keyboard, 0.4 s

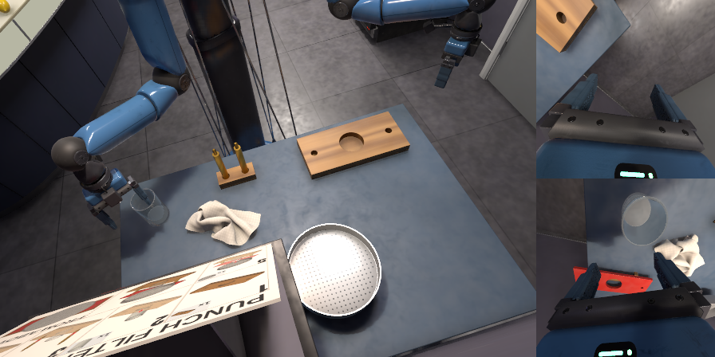R -471 730 383, 11 98 -14, 77 1 64, 94. L 434 714 768, 0 100 0, 59 0 81, 94. Base. Camera 886, -11 84 53, 99 13 0

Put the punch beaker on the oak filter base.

R> d6 f10 w48 q29
